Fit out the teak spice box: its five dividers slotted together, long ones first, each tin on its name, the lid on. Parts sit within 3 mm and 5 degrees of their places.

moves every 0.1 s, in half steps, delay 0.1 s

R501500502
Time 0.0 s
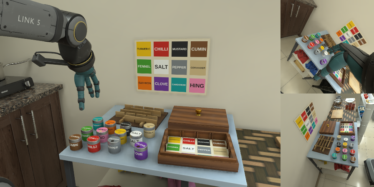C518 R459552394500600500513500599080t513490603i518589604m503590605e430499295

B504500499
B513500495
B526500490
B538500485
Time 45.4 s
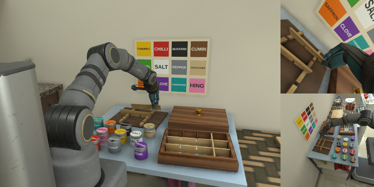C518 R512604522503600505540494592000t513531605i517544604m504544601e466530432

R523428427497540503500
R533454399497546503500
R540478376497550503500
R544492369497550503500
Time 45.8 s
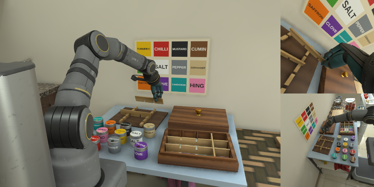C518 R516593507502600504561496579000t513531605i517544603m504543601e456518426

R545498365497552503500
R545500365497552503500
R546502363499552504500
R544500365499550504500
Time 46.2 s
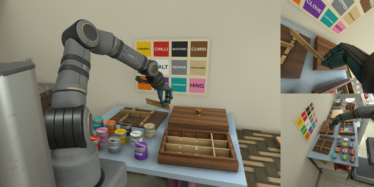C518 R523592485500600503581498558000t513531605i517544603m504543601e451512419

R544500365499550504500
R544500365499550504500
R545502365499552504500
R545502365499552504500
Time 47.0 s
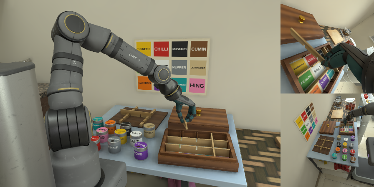C518 R536593444498600505600502509000t513531605i517544603m504543601e447508414

R536532394499542502500
R527532414499534502500
R514524446499522502500
hold
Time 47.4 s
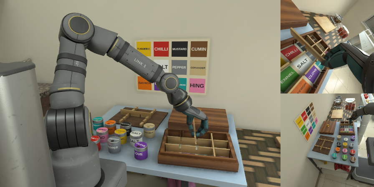C518 R542598426497600505599504485000t513531605i517544604m504543601e450509416

R502504492
hold
hold
R506508500507498514500e528494489
R511514499512498526500e554488475
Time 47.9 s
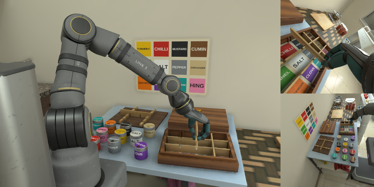C518 R542599424497600505598504482000t513531605i517544603m504543601e451510416

R511516497510498525500e555492479
R508514500504498516500e535500493
R501514502
R501516502499500502500
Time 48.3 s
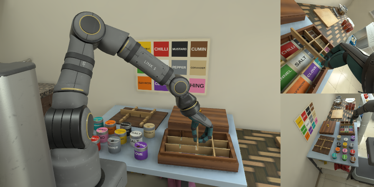C518 R543602424485598510597517484000t513531605i517544604m504543601e459509414

R500516500
R502514501
R501510504
R502508507
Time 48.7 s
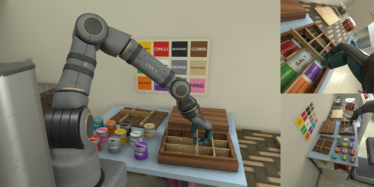C518 R543604424484598509597517484000t513531605i517544603m504543601e460510415

R501508504502500499500
R501508502504500499500
R500510500507500498500
R501508498507500498500
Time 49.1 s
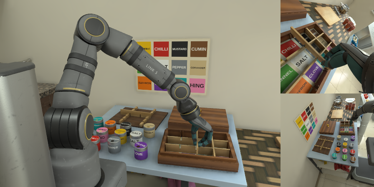C518 R543606425484598510597517484000t513531605i517544603m504543601e461510415

R499508498507500498500
R499506496504500499500
hold
hold
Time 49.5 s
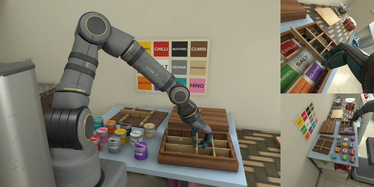C518 R543607424486598514597517485000t513531605i517544603m504543601e463509412

R501500498
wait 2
R500508500
R500516500
R500522500
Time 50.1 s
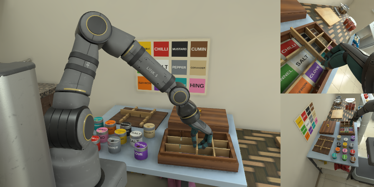C518 R543607424485598514597517485000t514531605i517544603m504543601e463508412

R501522498
R501520498
R500518500
R500514500
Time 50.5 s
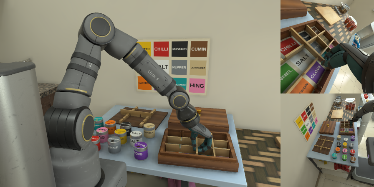C518 R543611424485598514597517485000t514531605i517544603m504543601e466510413

R502512501
hold
R500504500
hold
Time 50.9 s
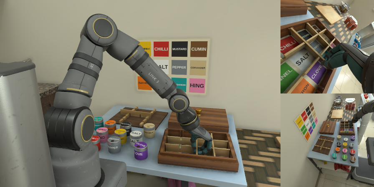C518 R543613424485598514597517485000t514530605i517544603m504543601e467510413

hold
R500502500t500505498i500498499m500499500
R500504500t500499500i500499500m500499500
Ri500501500m500501500
Rt500499500i500502500m500502500
Rt500498500i500503500m500503500
R500496500t500498500i500503500m500503500
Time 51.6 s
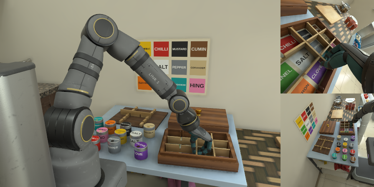C518 R543614424485598514597517485003t514528605i517545604m504544601e467510413

R502474501t500498500
R502450501t500498500i500503501m500503502
R499434502t499499499i500504501m499504503
R497432505500498500500m499504503
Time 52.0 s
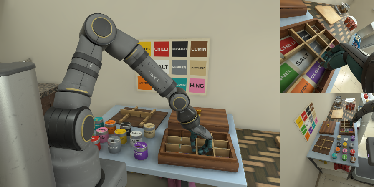C518 R543611424485598514597517485008t514526605i517548604m504547601e465509413

R486442531498488499500i500503501m499504502
R471456565497474497500
R456474596495462495500m500502501
R446488614496454493500
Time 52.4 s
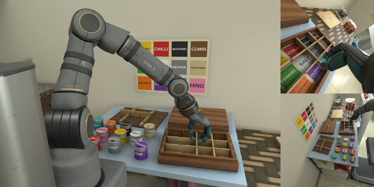C518 R541600428485598513598516490013t513526604i517552605m503552604e458507411

R442496621498452491500
R441500623498450491500
R441500625498450491500
R441500625498450491500
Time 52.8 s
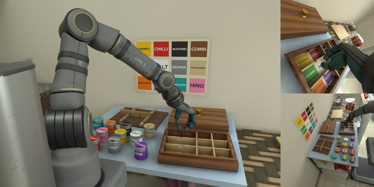C518 R531599450488599506598511519014t513526604i517552605m503553605e452507412

R439500625500452492500
R439500623500452492500
R439498623500452492500
R439498623502450492500
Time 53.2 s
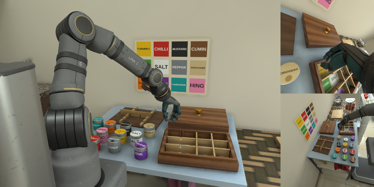C518 R522599467491600503590507542014t513526604i517552605m503553605e451508414

R439500623502450492500
R441500623504450491500
R442504621504452491500
R440508621504452491500
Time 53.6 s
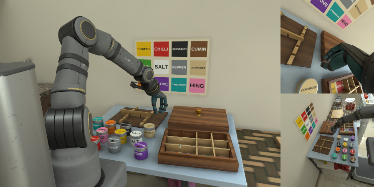C518 R511599490496600501573502569014t513526604i517552605m503553605e452512420

R441522617504452493500
R444532612506452493500
R454540596505458495500
R466538576505466495500
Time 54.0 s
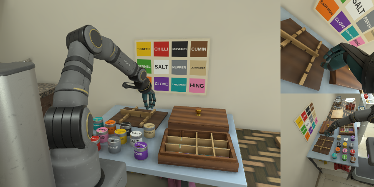C518 R502603510501600502551498586014t513526604i517552605m503553605e456519427

R480526546505478497500
R490514522
hold
hold
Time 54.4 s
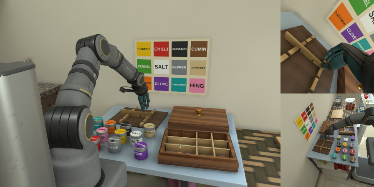C518 R498607518502600504540495592014t513526604i517552605m503553605e459523429

hold
R502520499
R502538499
R502544499
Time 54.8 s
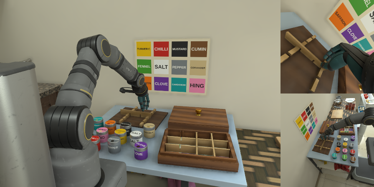C518 R498610518502600505540495592014t513526604i517552605m503553605e460524430

R500532500
R501516498
hold
hold
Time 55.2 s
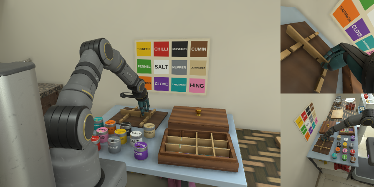C518 R498614517502600505540495592014t513526604i517552605m503553605e461526431

hold
Rt500503501i501497500m500496500
Rt500505500i501494499m500494498
Rt500506500m500494498
Rt501508499i500494498m500494497
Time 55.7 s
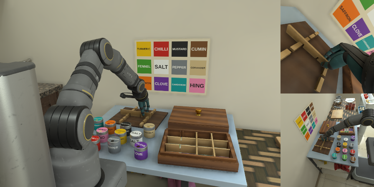C518 R498614517502600505540495592005t513530604i518548605m503548604e461526431

Rt501508499i499494498m500494498
Rt501510498i499494498m500494498
Rt501512496i499494498m501494497
Rt501513495i499493497m501494496
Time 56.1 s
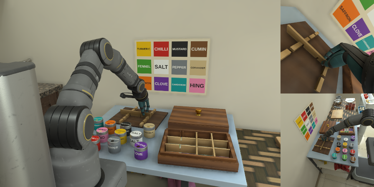C518 R498614517502600505540495592001t513532605i518545604m503545603e461526431

Rt501514495i500493497
Rm500494496
Rt501514494
hold
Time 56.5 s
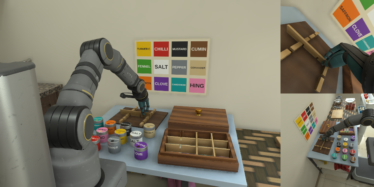C518 R498614517502600505540495592000t513532605i518545604m504545602e461526431

hold
R500482500
R500462500
R502438501
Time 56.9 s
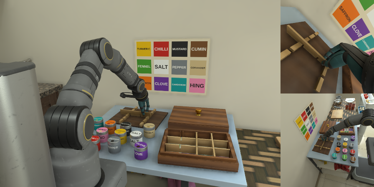C518 R498613517502600505540495592000t513532604i518545604m504545602e461526431

R503422497500502500500e474470481
R506410485499514502500
R513410466499528502500
R523430434497540503500
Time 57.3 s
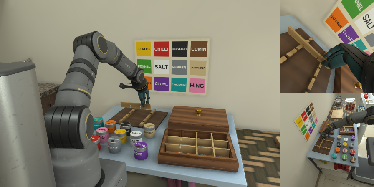C518 R499600516502600505543495590000t513532604i518545604m504545602e457521428

R532454407497546503500
R540478386497548503500
R542490379497550503500
R542498377499550504500
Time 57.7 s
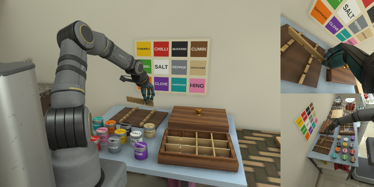C518 R503592502501600504564497577000t513532604i518545604m504545602e448514421

R543500375497550503500
R545502375497550503500
R545502375497552503500
R544500377499552504500
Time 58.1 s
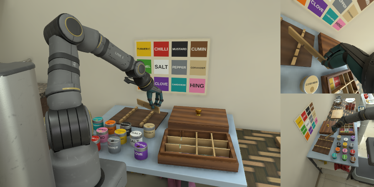C518 R511592479499600503585499553000t513532604i518545604m504545602e441508414

R546500380499552504500
R549500383499550504500
R551502385499550504500
R551506383499550504500
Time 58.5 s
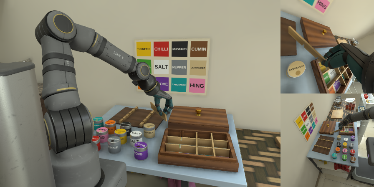C518 R518592459498600504596501526000t513532604i518545604m504545602e438507411

R548510380499550502500e487510511
R540520376499550502500
R532528376499548502500
R526532391499542502500
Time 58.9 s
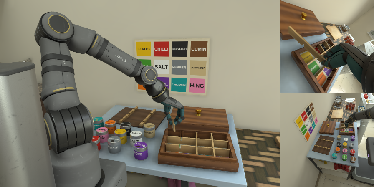C518 R525594442497600505600503502000t513532604i518545604m504545602e436508412

R520532414499534502500
R514522448499522502500
R507512475
hold
